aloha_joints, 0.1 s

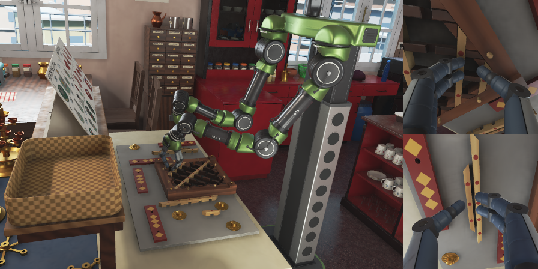R joints 5 10 104 -38 -111 -112, 493 -308 87, -8 9 -99, 0 100 9, 15, tips 0 -17 145, 12 15 147, -12 15 146. L joints -27 23 81 12 -66 161, 597 -64 61, 0 0 -100, 72 -70 0, 18, tips 0 18 145, 12 -18 147, -12 -17 146. Torso joints 588. Base. Camera 961 1331 808, -31 -87 -37, -95 31 8
[-0.469, 0.394, 1.421, 0.211, -1.147, 2.816, 0.14, 0.000, 0.018, 0.145, 0.012, -0.018, 0.147, -0.012, -0.017, 0.146, 0.082, 0.179, 1.821, -0.665, -1.934, -1.948, 0.12, 0.000, -0.017, 0.145, 0.012, 0.015, 0.147, -0.012, 0.015, 0.146, 0.588, 0.000, 0.000, 0.000]

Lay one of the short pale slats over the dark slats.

[-0.468, 0.393, 1.416, 0.212, -1.143, 2.814, 0.16, 0.000, 0.019, 0.145, 0.012, -0.017, 0.147, -0.012, -0.017, 0.146, 0.083, 0.181, 1.818, -0.665, -1.933, -1.948, 0.12, 0.000, -0.017, 0.145, 0.012, 0.015, 0.147, -0.012, 0.016, 0.147, 0.588, 0.000, 0.000, 0.000]
